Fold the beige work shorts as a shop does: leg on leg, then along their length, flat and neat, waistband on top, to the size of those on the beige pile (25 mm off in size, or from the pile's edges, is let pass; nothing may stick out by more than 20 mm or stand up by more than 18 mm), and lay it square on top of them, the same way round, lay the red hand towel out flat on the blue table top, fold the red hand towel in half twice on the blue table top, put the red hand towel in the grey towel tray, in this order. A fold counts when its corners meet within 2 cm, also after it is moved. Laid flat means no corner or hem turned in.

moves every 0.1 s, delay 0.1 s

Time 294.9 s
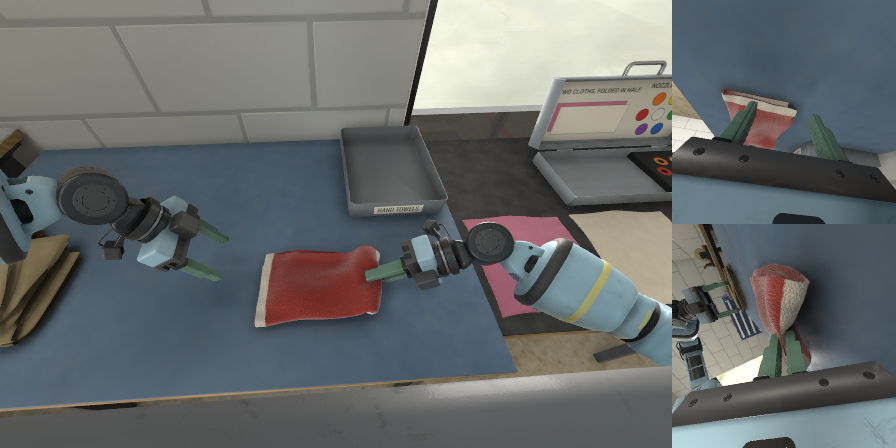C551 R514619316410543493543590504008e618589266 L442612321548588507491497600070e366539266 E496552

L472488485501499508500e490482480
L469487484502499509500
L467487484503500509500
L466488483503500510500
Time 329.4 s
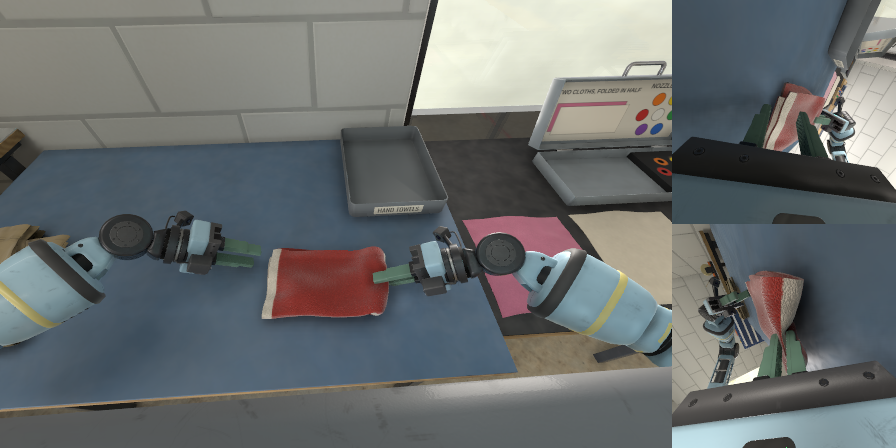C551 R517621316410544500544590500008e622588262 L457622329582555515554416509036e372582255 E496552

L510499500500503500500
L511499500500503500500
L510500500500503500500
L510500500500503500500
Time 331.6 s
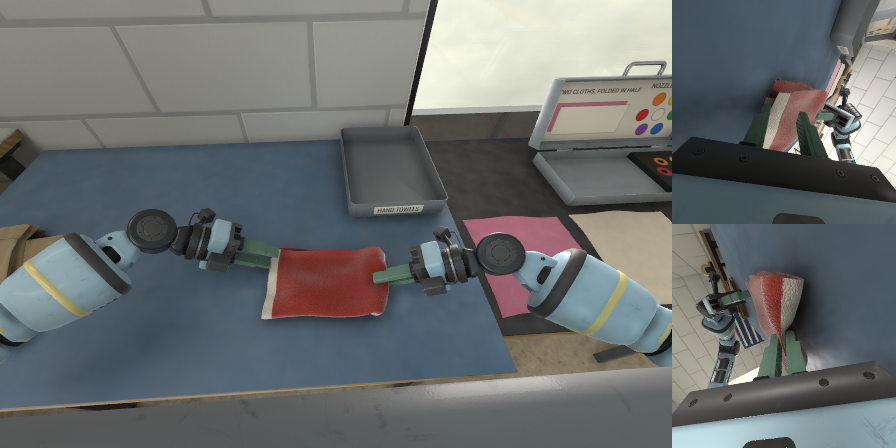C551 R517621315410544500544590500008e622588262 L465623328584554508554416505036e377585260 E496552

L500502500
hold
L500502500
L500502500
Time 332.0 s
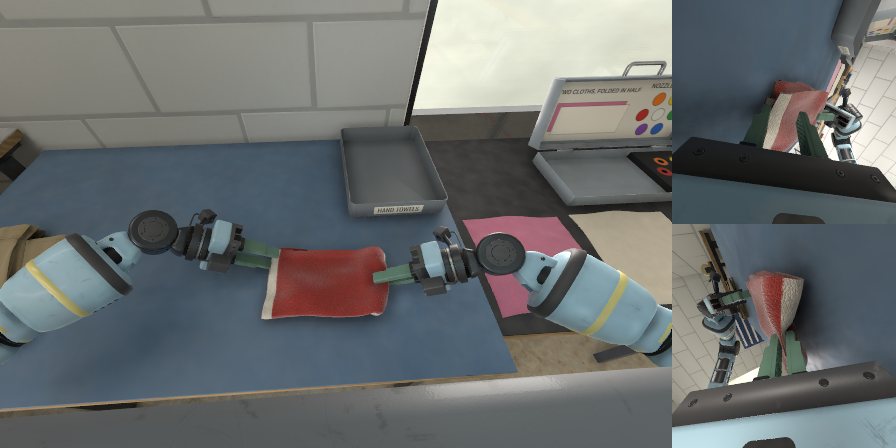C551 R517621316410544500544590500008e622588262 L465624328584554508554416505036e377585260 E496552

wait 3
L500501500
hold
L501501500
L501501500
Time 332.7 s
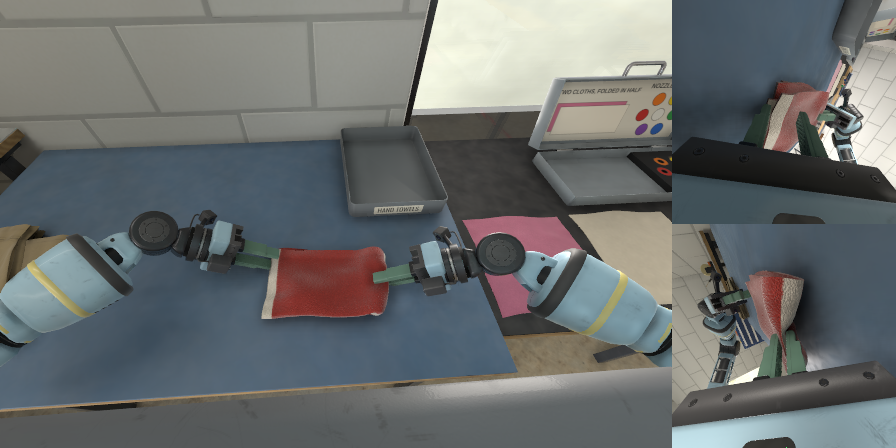C551 R517621315410544500544590500008e622588262 L465625328584554508554416505036e377585260 E496552

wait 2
L500501501
L500501502
hold
L499501503
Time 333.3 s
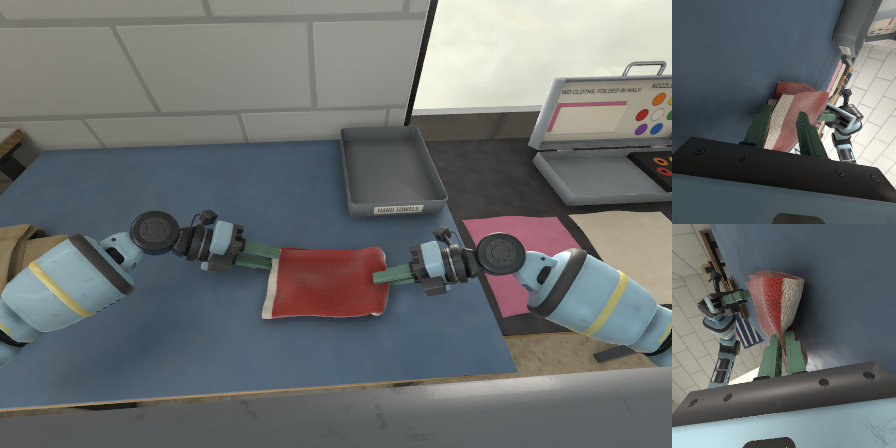C551 R517621316410544500544590500008e622588262 L465625329584554507554416505036e378585261 E496552

L499501504
L500501505
L500501505
L500501505
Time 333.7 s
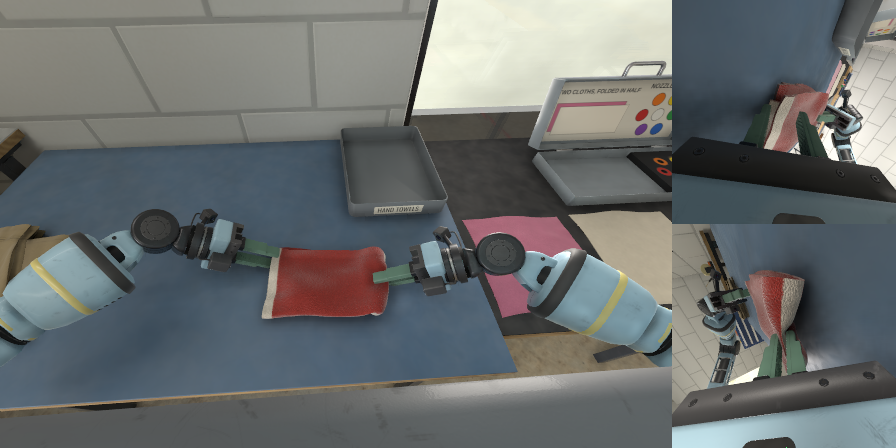C551 R517621316410544500544590500008e622588262 L465625330584554507554416505036e378585261 E496552

L500501505
hold
L500501503
hold
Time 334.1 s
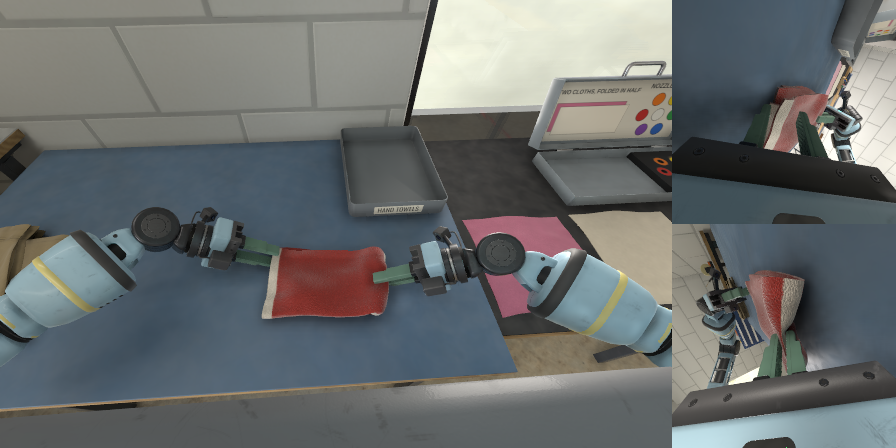C551 R517621316410544500544590500008e622588262 L465625330584554507554416505036e378585262 E496552

hold
L501500501
L501498500
L501497499500500501500
L501496498
L501496497
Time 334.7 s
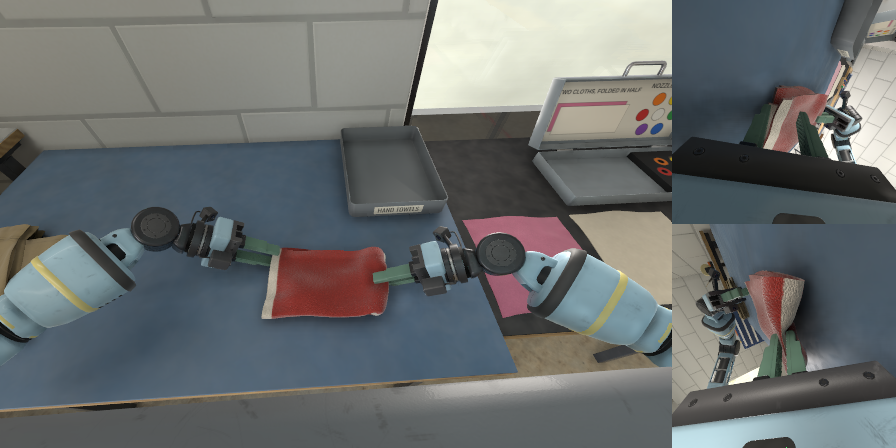C551 R517621315410544500544590499008e622588262 L465624330584555507554416505036e378585261 E496552

L501498497501500500500
L502499498
L503499498
L504499498
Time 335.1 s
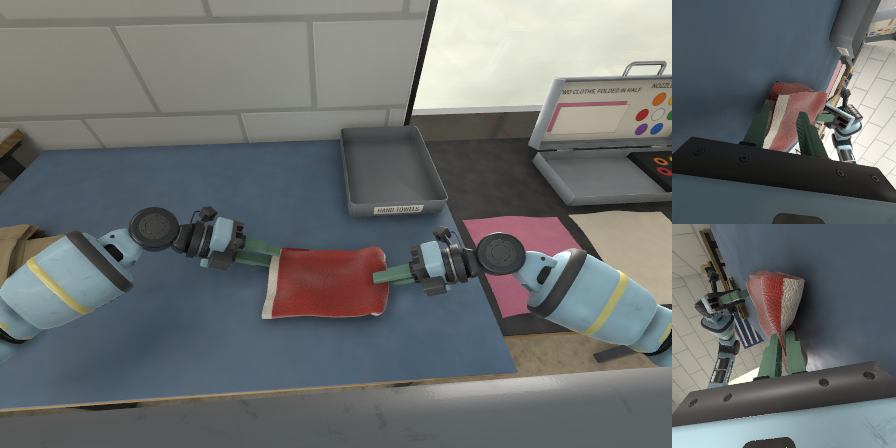C551 R517621315410544500544590500008e622588262 L465623329583555508555416504036e378585261 E496552

L503500499
hold
hold
L500500500
hold
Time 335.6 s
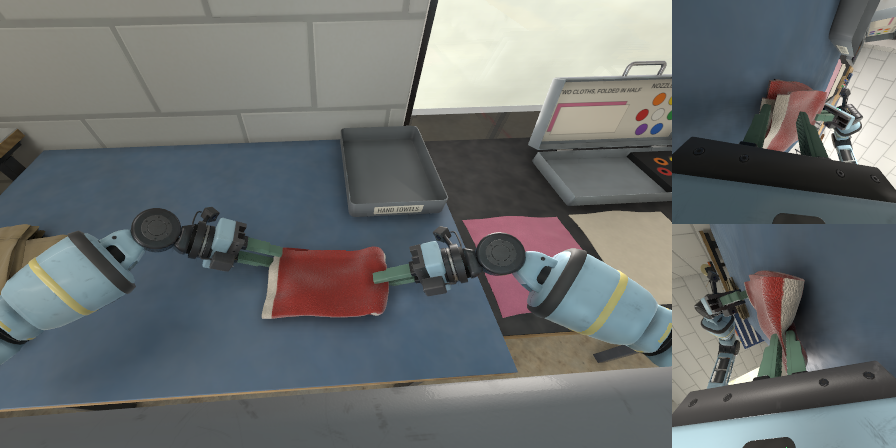C551 R517621315410544500544590500008e622588262 L467623329583555508555416504036e378585261 E496552

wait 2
L500501500
hold
L500501500
L500501500
L500502500
hold
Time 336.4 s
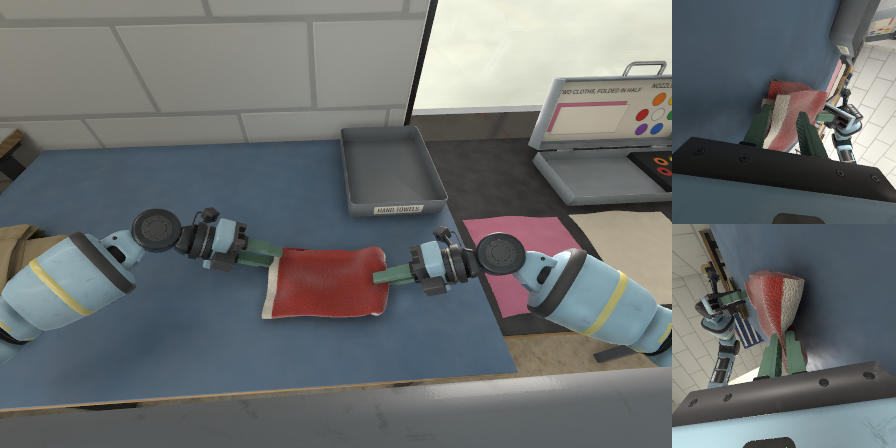C551 R517621315410544500544590500008e622588262 L467624329583555508555416504036e378585261 E496552

L500501500
L500501500
L501502500
hold
hold
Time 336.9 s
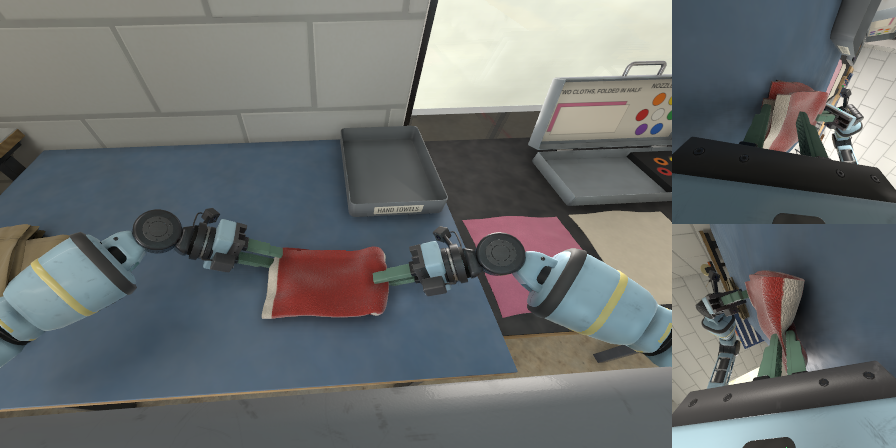C551 R517621316410544500544590500008e622588262 L467624329583555508554416504036e378585261 E496552

L500500500
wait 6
L500501501
L500501502
L500500503
L500500503
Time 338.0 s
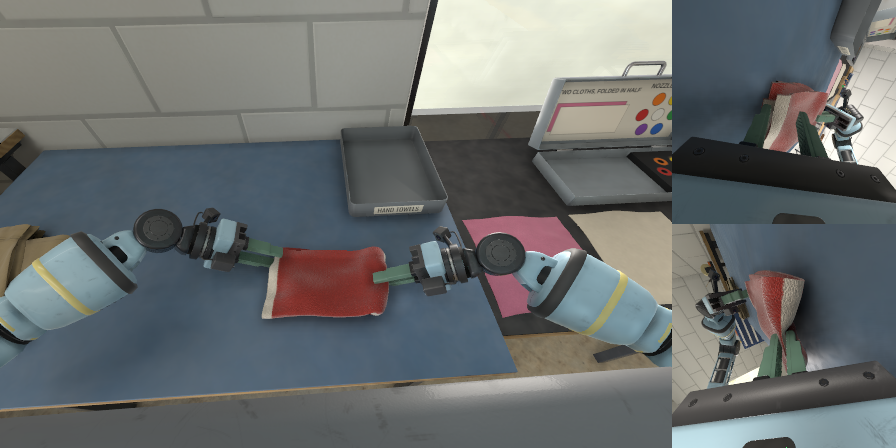C551 R517621316410544500544590500008e622588262 L467624329583555508555416504036e378585261 E496552

L500501504
L500501504
L500500504
L499500503
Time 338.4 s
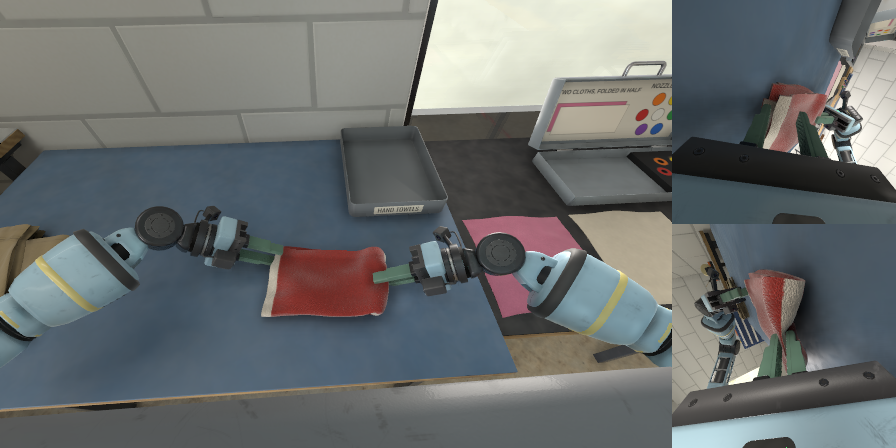C551 R517621316410544500544590500008e622588262 L467624331583555508554416504036e379586262 E496552

L499501503
L500501502
hold
L500501501
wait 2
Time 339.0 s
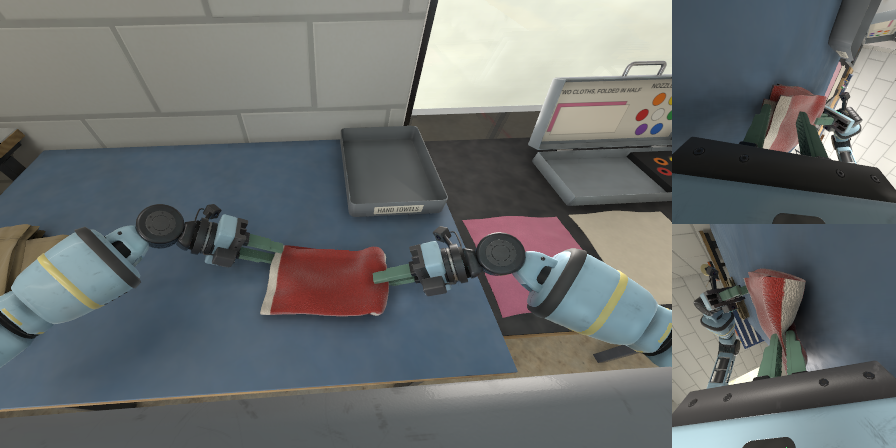C551 R517621316410544500544590500008e622588262 L466624332583555508554416504036e380586263 E496552

hold
L500500501
L500500502
L500500503
L501501503
L501501503
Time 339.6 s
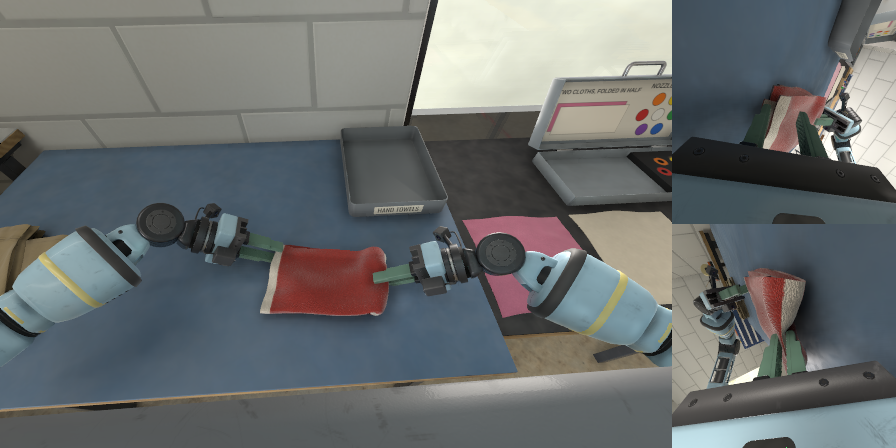C551 R517621316410544500544590500008e622588262 L466624332583555508555416504036e380586264 E496552

L501500504
L501500505
L501500505
L501500504
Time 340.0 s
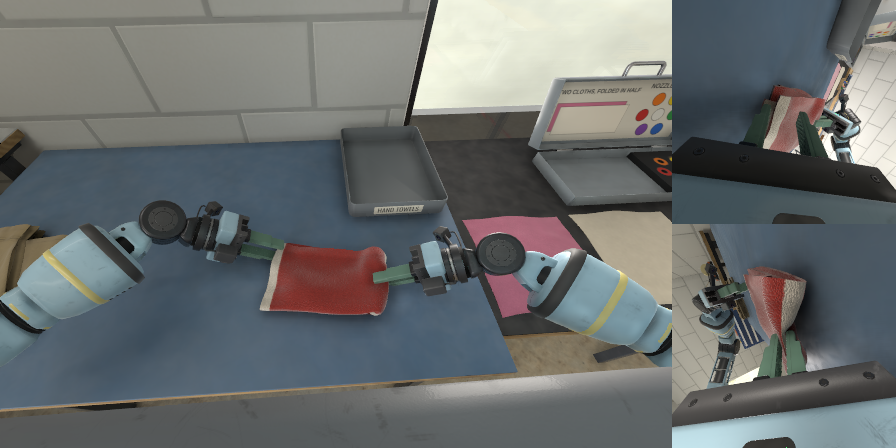C551 R517621316410544500544590500008e622588262 L467624334583555508554416504036e381586264 E496552

L500500503
L500501503
hold
L501500501
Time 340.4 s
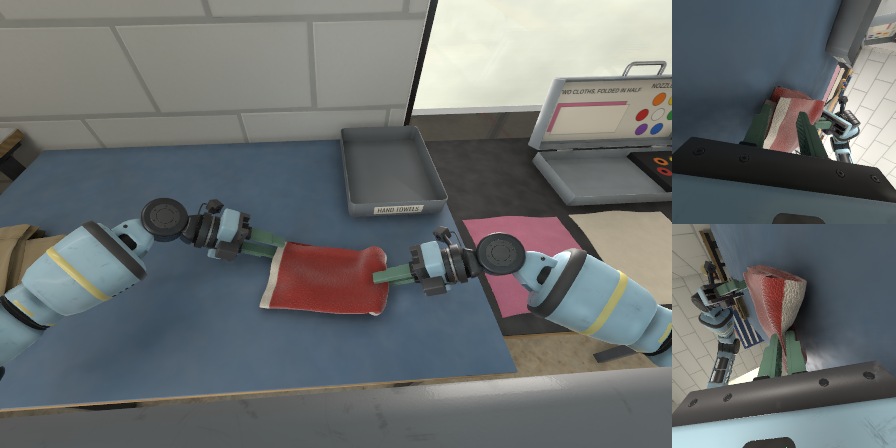C551 R517621316410544500544590500008e622588262 L467624335583555508554416504036e382586265 E496552

hold
hold
hold
R500500500500502500500
R500499500500505500500
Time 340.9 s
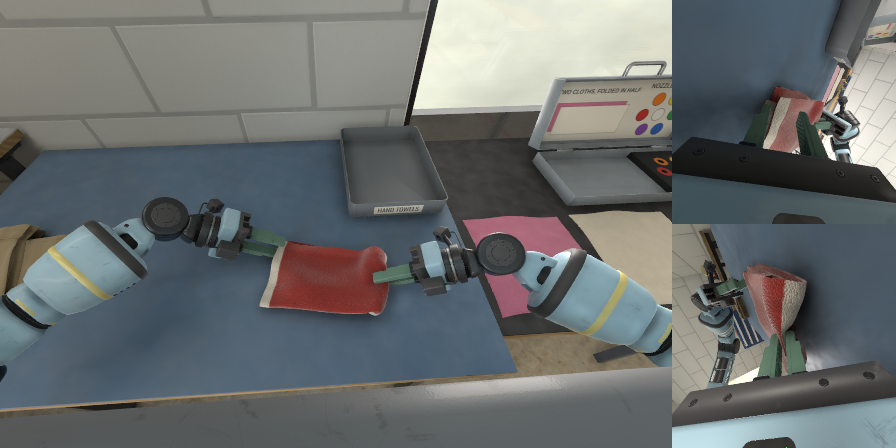C551 R517621316410544500544590499008e622588262 L467624335583555508555416504036e382586266 E496552

R500499500500507500500
R500500501500508500500
R500500501500508500500
R500499500499509500500
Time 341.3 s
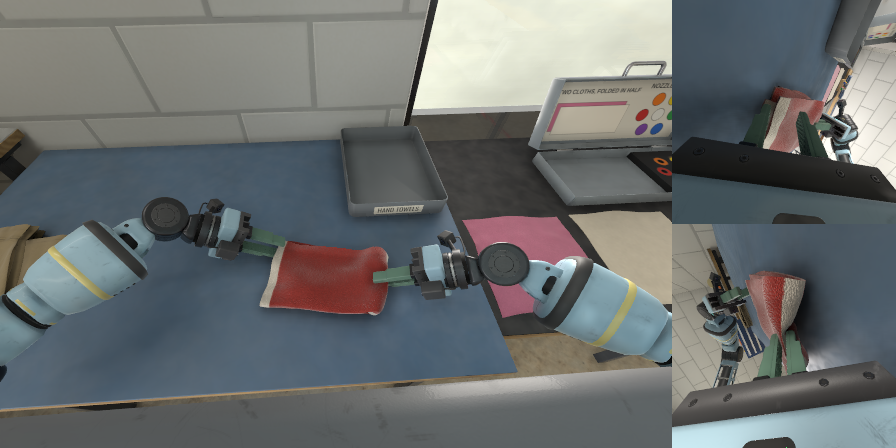C551 R517621316411544511544590495008e624586260 L467624335583555508555416504036e382586266 E496552

R500499500499510500500
R500499500500509501500
R500499500500509501500
R500499501500509500500
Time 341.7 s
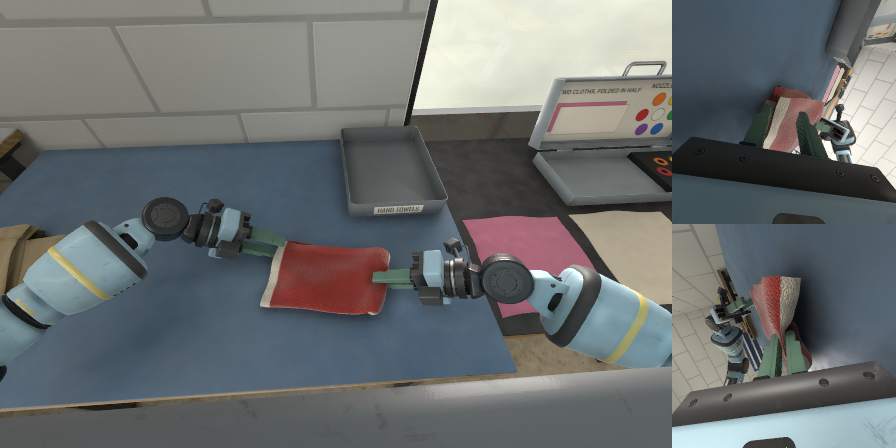C551 R517620316412543521542590489008e625585258 L467624335583555508555416504036e382586266 E496552

R500499500500507500500e503497499
R500499500500505500500
R500499500500503501500
hold
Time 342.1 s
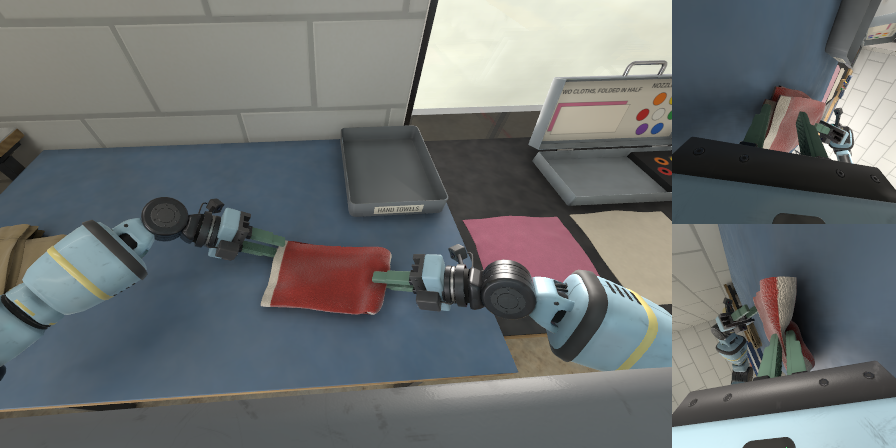C551 R517620316415544529541590486008e627584257 L467624335583555508555416504036e382586265 E496552

R500500500499501500500
hold
R500500500
hold
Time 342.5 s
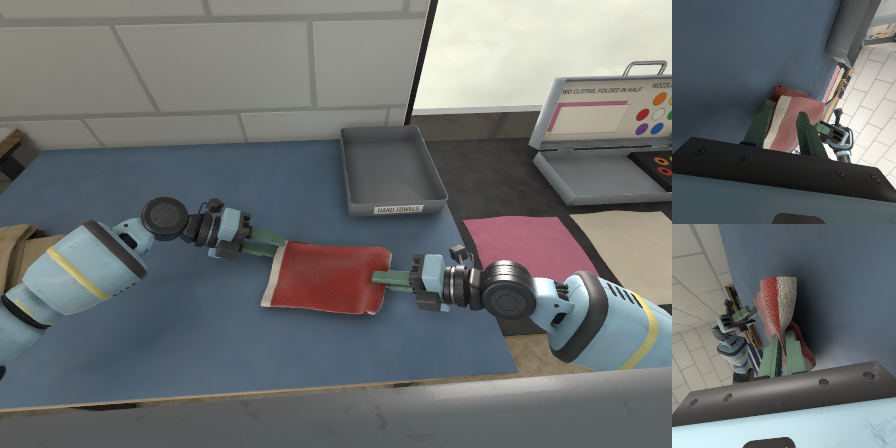C551 R517620316415544530541590485008e627584256 L467624335583555508555416504036e382586265 E496552

L499500500
L494497500
L489492499
L490487499500498500500
L494482499500495499503
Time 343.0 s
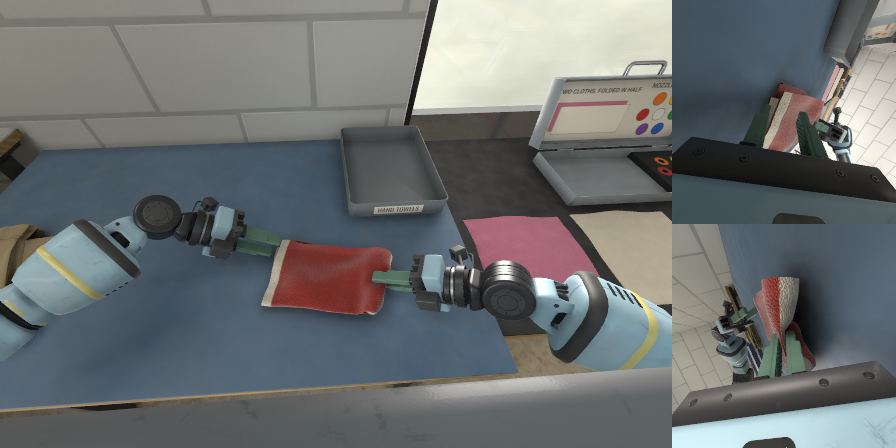C551 R517620315415544530541590485008e627584256 L464622335583555508555416505036e381585265 E496552

L497479498501493499503
L498480496501492500500e486487491
L501487494500491500500
L504493493500490499500
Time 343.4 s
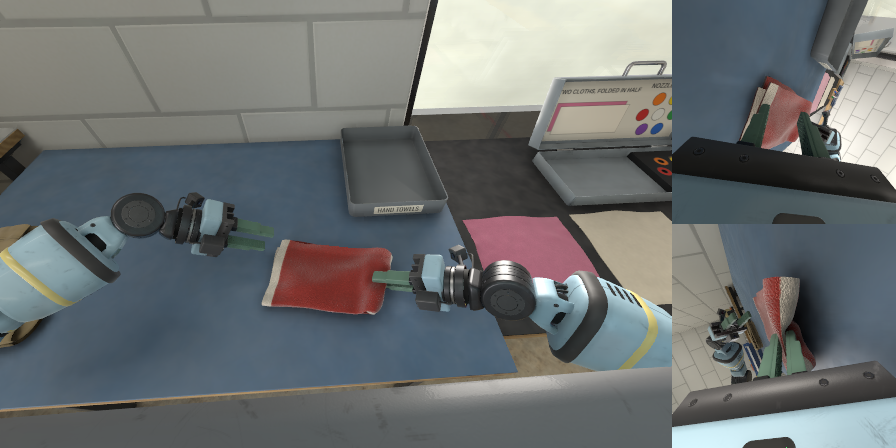C551 R517620316415544530541590485008e627585257 L463614334582554518553416510039e375582261 E496552

L509498490500490499500
L513497488501489499500
L519497485500488499500
L523498482500489499500
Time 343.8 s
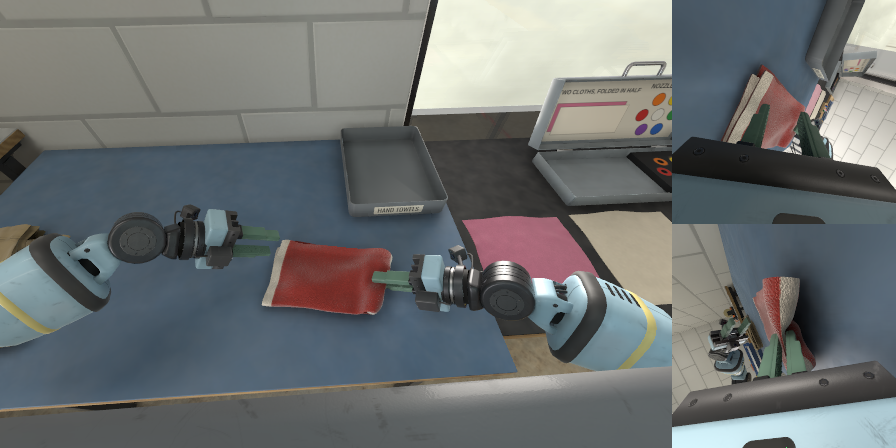C551 R517620316415544530541590485008e627585256 L467612330579553531550415517039e372580257 E496552

L527499480500489499500
L529499479500488499503
L529498479501488499500
L529499479501487500500
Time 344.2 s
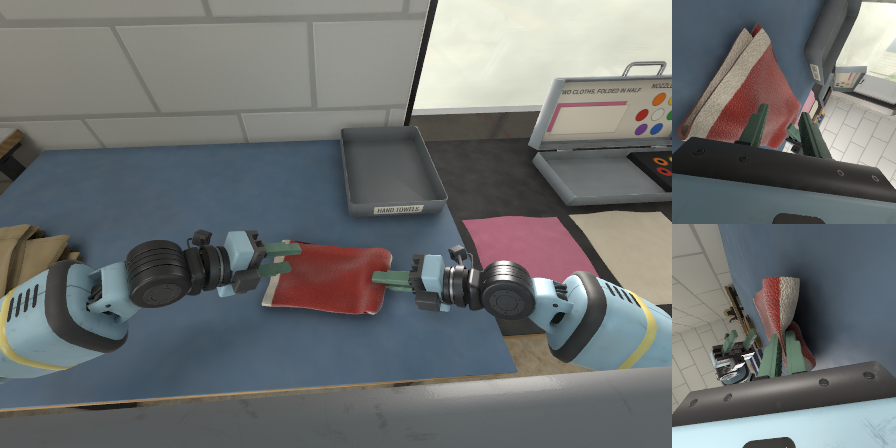C551 R517620316415544530541590485008e627584256 L481611320573552545545414526042e376588254 E496552

L528500480501487500500
L525499482501487499500
L520500482501487499500
L516500483501487499500
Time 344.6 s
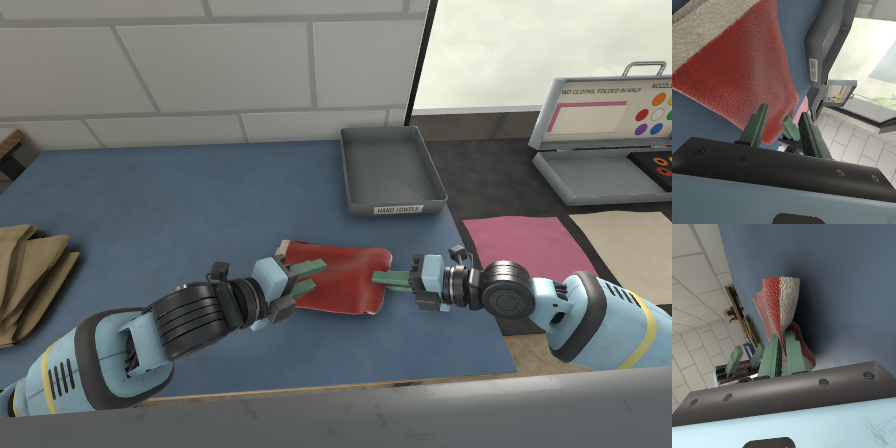C551 R517620316415544530541590485008e627584256 L490611312564550558539414532042e386601250 E496552

L514500484501487499500
L512500485500487500500
L511501485500488500500
L510501485501488499500
